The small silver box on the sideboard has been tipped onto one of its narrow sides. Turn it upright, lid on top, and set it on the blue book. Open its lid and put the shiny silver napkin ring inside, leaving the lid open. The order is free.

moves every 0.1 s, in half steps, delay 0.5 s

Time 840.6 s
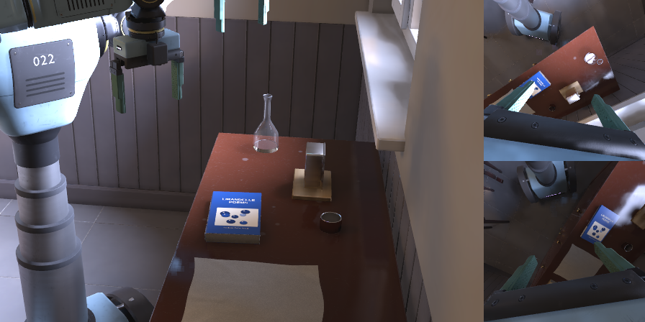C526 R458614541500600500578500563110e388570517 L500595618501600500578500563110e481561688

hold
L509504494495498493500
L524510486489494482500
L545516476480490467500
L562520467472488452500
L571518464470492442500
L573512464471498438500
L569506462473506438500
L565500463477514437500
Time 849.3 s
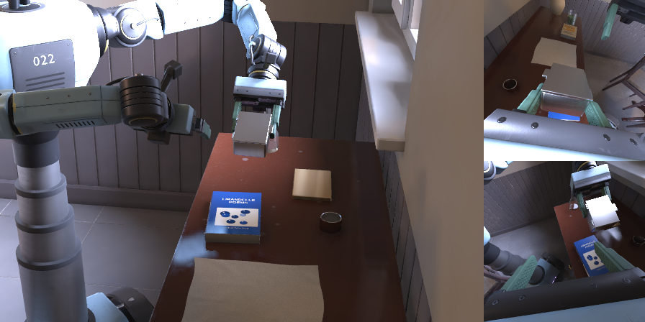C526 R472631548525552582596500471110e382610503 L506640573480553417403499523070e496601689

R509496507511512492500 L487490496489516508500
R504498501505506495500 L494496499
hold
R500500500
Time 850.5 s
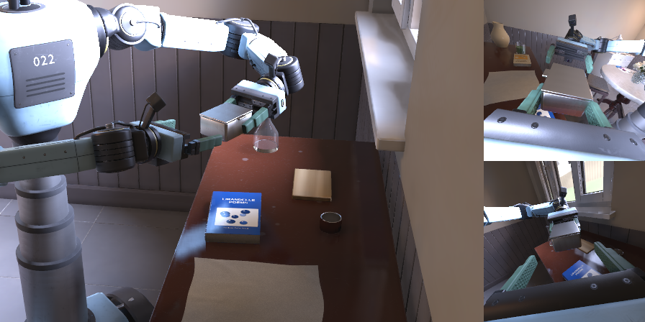C526 R479631552558517579580500441110e372626500 L496633569443524422419499559070e499620681

R524508547
R523504541
R522500537
R522498535
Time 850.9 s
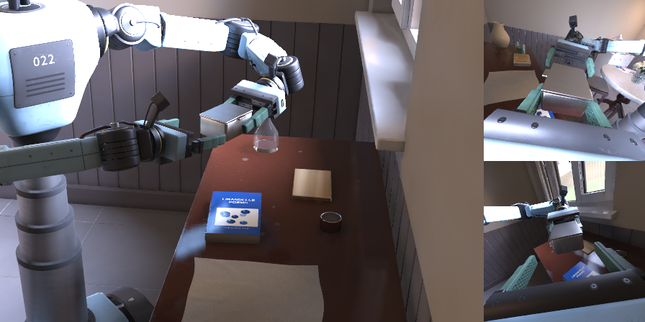C526 R482632558558517579580500441110e376627502 L496633569443524422419499559070e499620681

R519494529
R511490518
R505484507
R500482502
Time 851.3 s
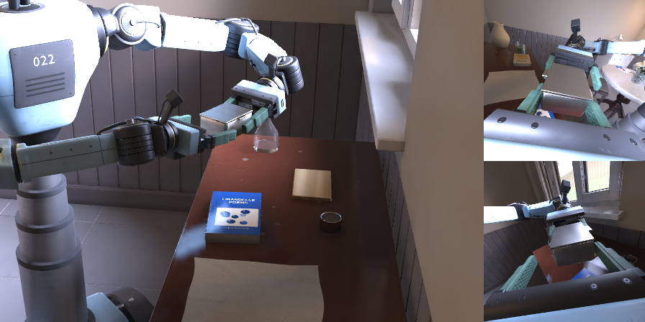C526 R487634568559517579580500440110e382627507 L496633569443524422419499559070e499620681

R500480502
R498478500
R496472503
R493464505
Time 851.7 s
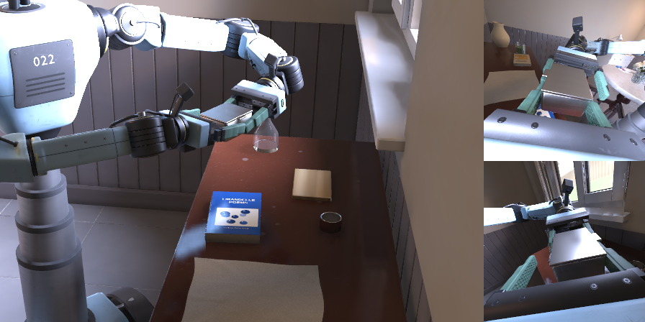C526 R490633573559517579580500440110e385626509 L496633569443524422419500559070e499620681

R486468511
R477466518
R471466521
R464470526
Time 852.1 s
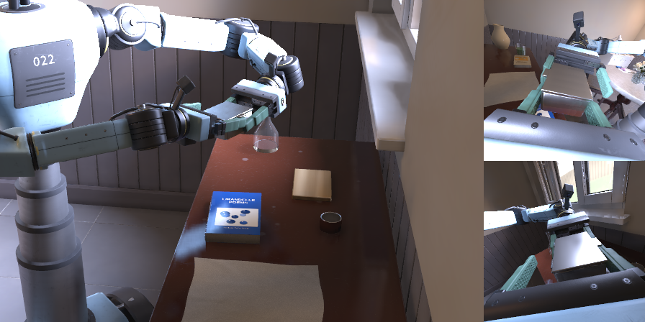C526 R490629573559517579580501440110e386623508 L495633569442523422419500559070e499620681

R460476529
R462484529
R466490526
R469494523
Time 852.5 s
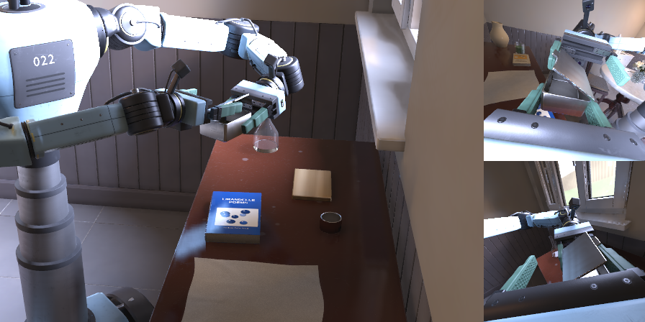C526 R487621576559517579580500440110e384617505 L495634569442525422420500560070e499620681

R475496518
R482498513
R489500508
R496500503500500498500
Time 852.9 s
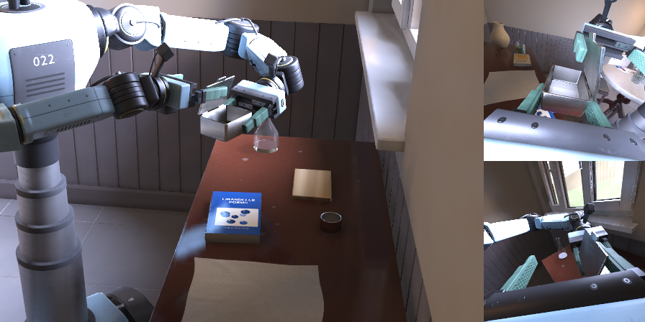C526 R479616582559517579580500440110e380611501 L496633569443524422419500559070e499620681

hold
R500500500
hold
hold
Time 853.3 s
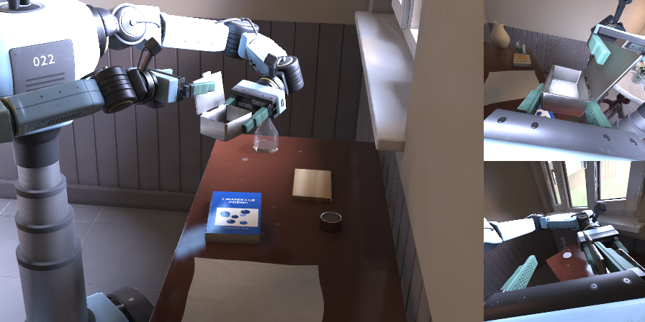C526 R474616585559517579580501440110e378608500 L496633569443524422419500559070e499620681

R497500494 L502500502
R494498487 L505500505498500498500
R489498473e482500489 L508502509
R484496462 L510508513500496500500
R469496459 L511524506500486500500
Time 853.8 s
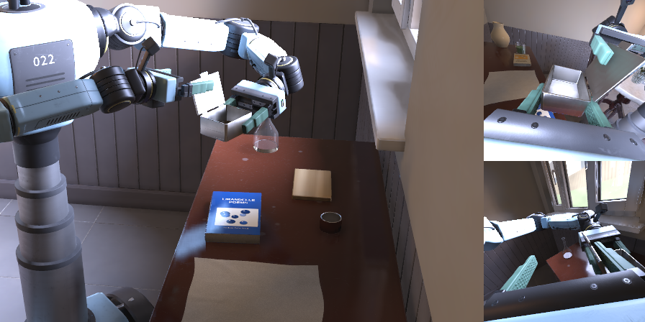C526 R474616585559516579580500440110e378609500 L496633569443524422419499559070e499620681

R453498463 L507542495500478500500
R435500474 L503566481500466500500
R421502487 L501582471500458500500
R419502499 L499590468500454500500
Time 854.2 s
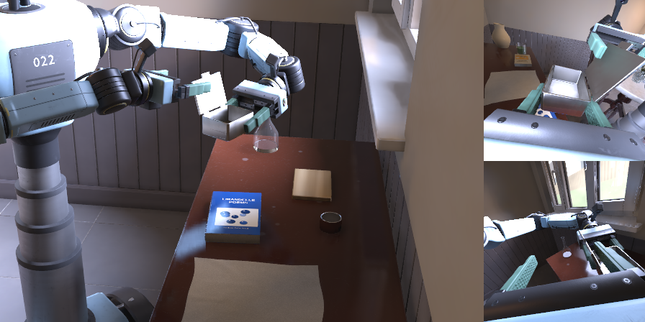C526 R471615580559516579580500440110e374609498 L497634571444524421419500558070e498619683

R426502504 L499592468500454500500
R446502505 L500586474500460502500
R466502502 L501574480500470502500
R484500501 L500560486500482500500
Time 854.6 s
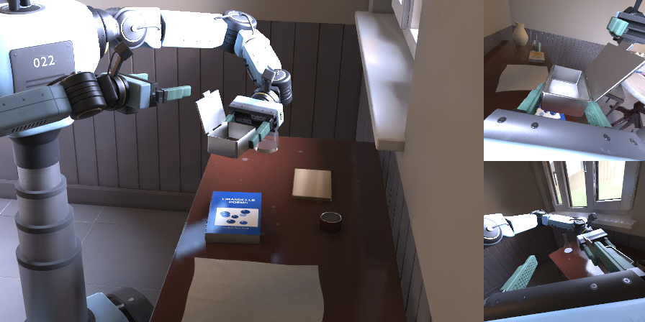C526 R458615574560516579580500440110e361609492 L499648567464524410407501537070e496618686

L499544492500490500500
R500500502 L500530498
L500516500
hold
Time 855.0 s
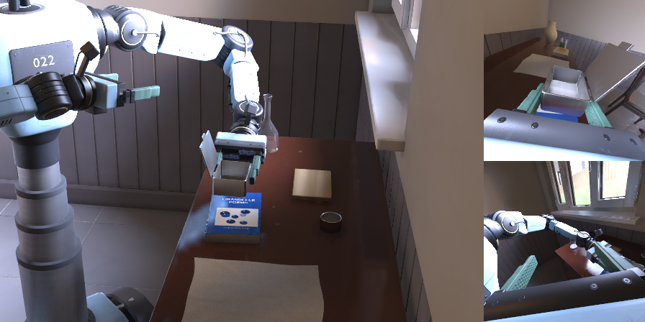C526 R446615575560516579580500440110e351608489 L499666562492524403400500509070e493631685

L500500500
L500500500
hold
hold
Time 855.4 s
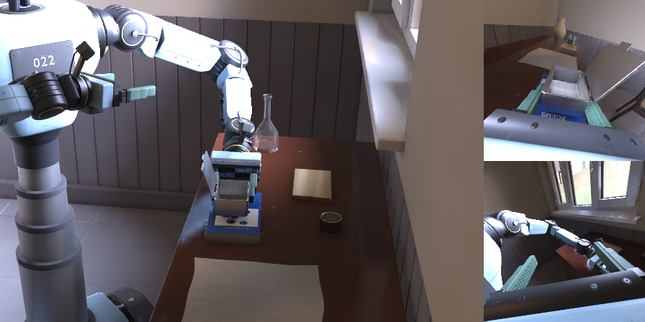C526 R445615575559516579580500440110e350608489 L499674561496524403400500504070e490638684

L500504500
L500508500
L500510500
L500510500
L498510500
L498510500
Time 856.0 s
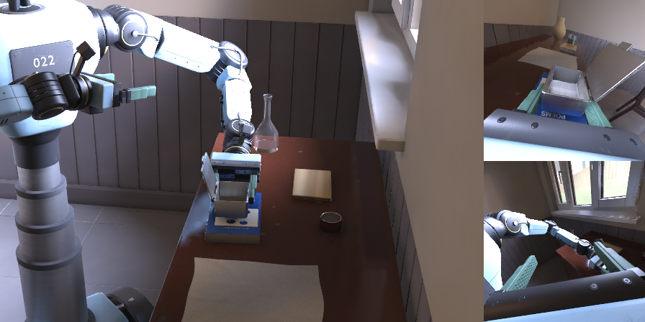C526 R445615575559516579580500440110e350608489 L499674561496524403400500504070e490638684

L500500500
hold
hold
hold
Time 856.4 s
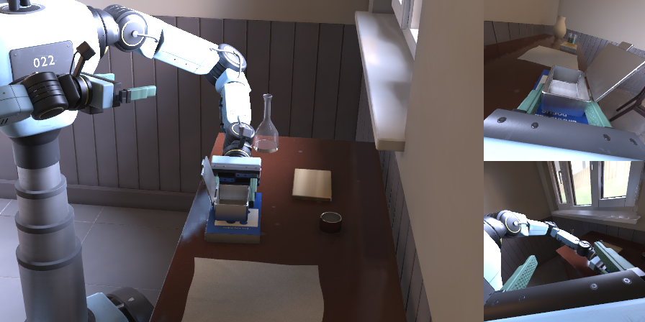C526 R445615575559516579580500440110e350608489 L499677561496524403400500504070e489640684

hold
hold
L500500500500500500525
hold
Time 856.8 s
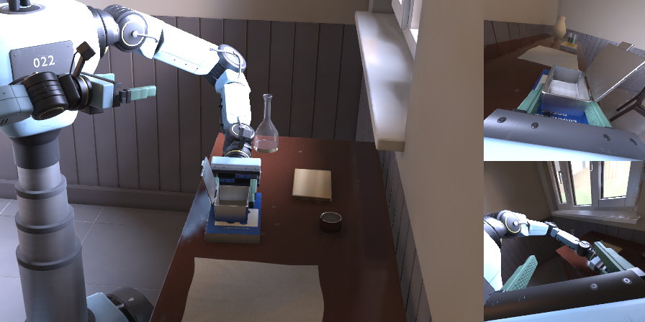C526 R445615575559516579580500440110e350608489 L499677561496524403400500504070e489640684

L500500502
L499498508
L500496522
L504492536
L508484547504500499500
L512474551508502499500
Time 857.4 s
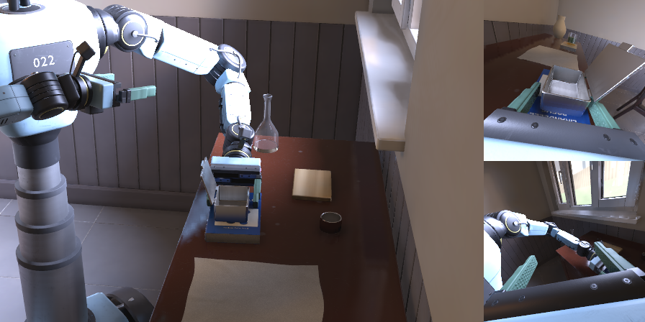C526 R445615575559516579580500440110e350608489 L499677561496524403400500504095e489640684

L522456537516506499500
L530444519522508500500
L529448503522508498500
L524460498520506497500e529416477
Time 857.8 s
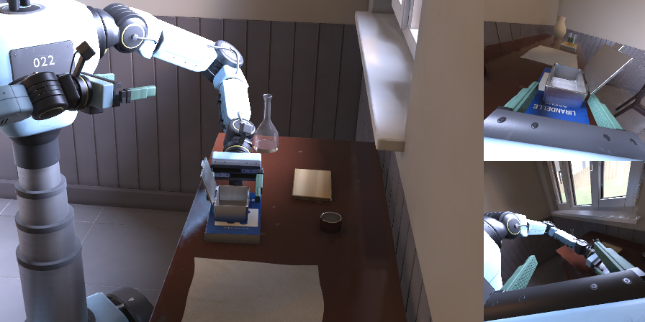C526 R445615575559516579580500440110e350608489 L499675568496526403400500504095e487636690

L523464494518506497500
L521464494518506499500
L527468491522508498481
L555468487529510493500
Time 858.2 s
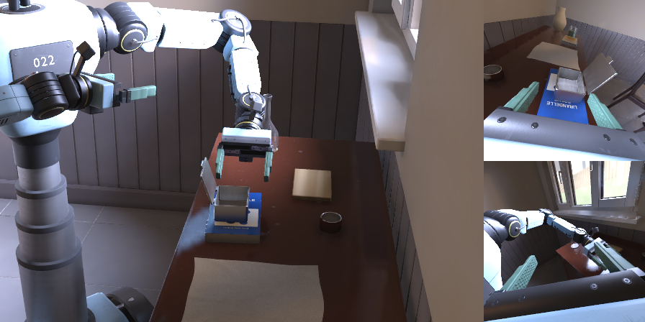C526 R445615575559516579580500440110e350608489 L504664573491539408400500510095e495612690

L572484482537512494500
L589506473541514493500
L598528469541514491500
L604540469541514489500
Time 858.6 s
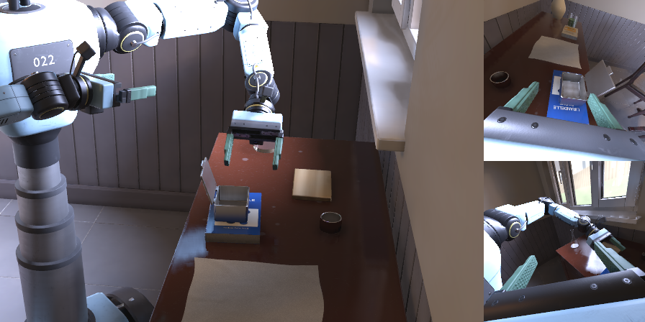C526 R445615575559516579580500440110e350608489 L509656571488552415401501515086e499597684

L603542471540514487500
L595538474536512486500
L580536483531510489500e491522362
L555522489521506492500e478506380
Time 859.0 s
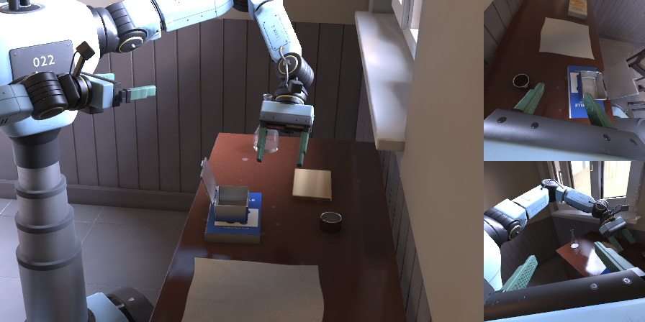C526 R445615575559516579580500440110e350608489 L527657565483575436403500525076e505581659

L529502491509502492500e481492432
Le492490479
L505498505
hold
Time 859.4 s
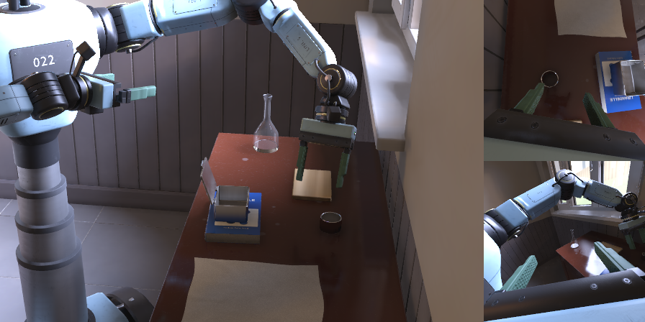C526 R445615575559516579580500440110e350608489 L546666559484590460406498535076e506585628

hold
hold
hold
hold
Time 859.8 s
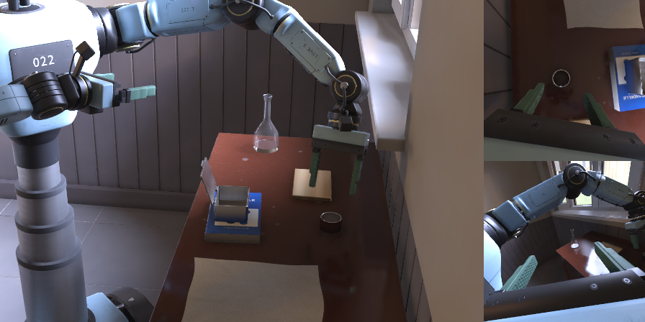C526 R445615575559516579580500440110e350608489 L549666557486592463407500536076e504584620

L501500504
hold
hold
hold
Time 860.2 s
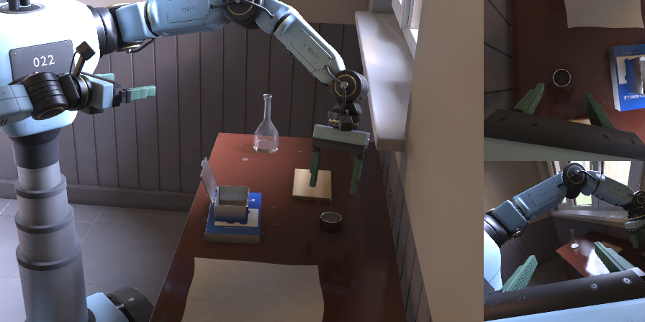C526 R445615575559516579580500440110e350608489 L549666558486592463407500536076e504584620

hold
R500502500
R500506500e500506500 L500498500e498504500
R500512500e500514500
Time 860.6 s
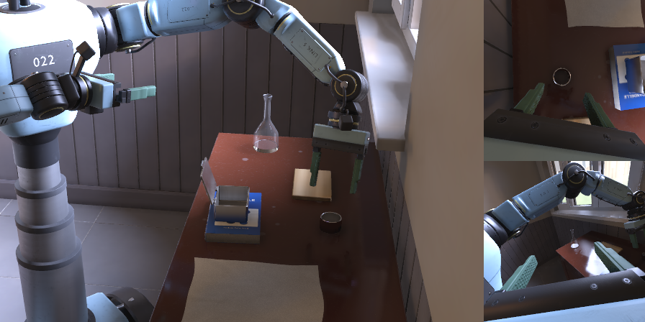C526 R445615575559516579580500440110e350608489 L549666558486592463407500536076e504584620

R500518500e500520500 Le496508503
R500524500e500524500 Le496508503
R500530500e500530500 Le496514503
R500532500e500534500 Le497516505
R500536500e500536500 Le495518507
R500540500e500538500 Le495520507
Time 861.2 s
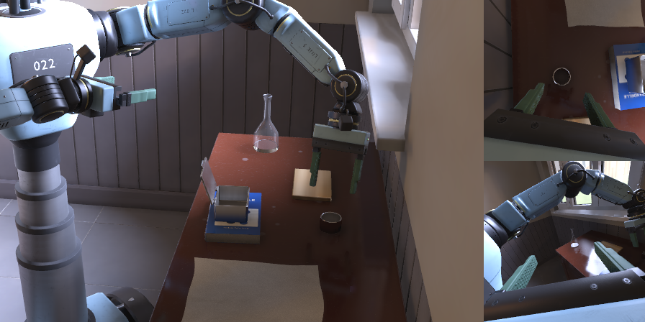C526 R445618575559516579580500440110e350610489 L549666558486592463407500536076e503585621

R500542500e500542500 Le495522505
R500542500e500542500 L502500498e495524505
R500540500e500540500 Le495524505
R500540500e500540500 Le495524507
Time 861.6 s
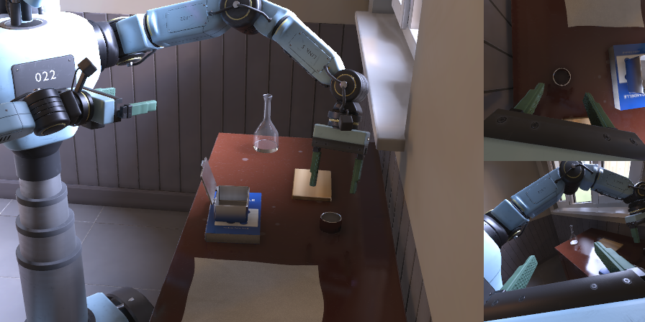C526 R445625575559516579580500440110e350618489 L549666558486592464407500536076e502588622

R500538500e500538500 Le495524507
R500534500e500534500 Le495524505
R500530500e500530500 L500500500e496522503
R500526500e500526500 Le496518503
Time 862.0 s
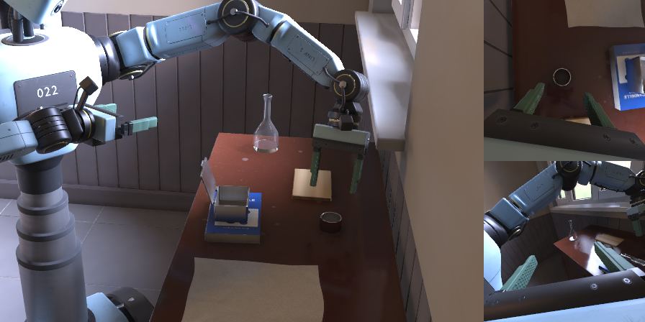C526 R445634575559516579580500440110e350627489 L549666558487592464407500536076e501593623

R500520500e500520500
R500514500 L500502500
R500508500
L500502500
